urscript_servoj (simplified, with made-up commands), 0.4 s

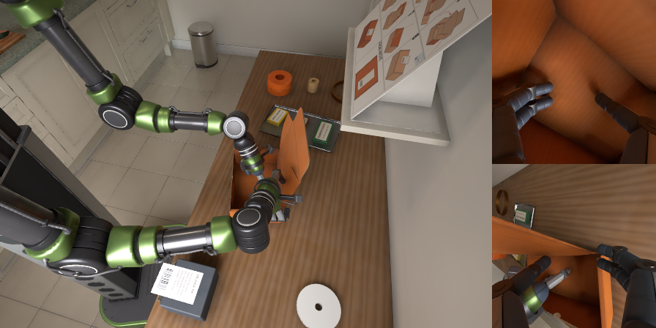R joints 0 6 89 69 -69 83, 604 -66 125, 43 42 -80, -9 -86 -50, 67, tips 0 -43 141, 12 41 143, -12 41 143. L joints -13 7 83 31 -63 117, 544 74 12, 11 6 -99, 41 -91 -1, 59, tips 0 39 137, 12 -37 139, -12 -38 138. Torso joints 749. Base. Camera 489 -457 812, 2 60 -80, 99 -9 -4
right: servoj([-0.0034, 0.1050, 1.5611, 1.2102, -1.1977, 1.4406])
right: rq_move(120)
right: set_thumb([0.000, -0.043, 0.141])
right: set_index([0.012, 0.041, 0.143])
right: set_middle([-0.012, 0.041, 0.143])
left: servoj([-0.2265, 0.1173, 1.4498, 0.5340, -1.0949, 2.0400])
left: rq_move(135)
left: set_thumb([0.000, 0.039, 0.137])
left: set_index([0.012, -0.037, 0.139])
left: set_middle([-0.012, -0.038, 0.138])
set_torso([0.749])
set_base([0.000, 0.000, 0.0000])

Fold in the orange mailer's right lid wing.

right: servoj([0.1398, 0.0418, 1.5776, 1.3668, -1.3847, 1.5081])
right: rq_move(117)
right: set_thumb([0.000, -0.044, 0.141])
right: set_middle([-0.012, 0.041, 0.142])
left: servoj([-0.2272, 0.1180, 1.4235, 0.5374, -1.0741, 2.0262])
left: rq_move(166)
left: set_thumb([0.000, 0.037, 0.138])
left: set_middle([-0.012, -0.031, 0.139])
set_base([0.000, 0.000, 0.0002])
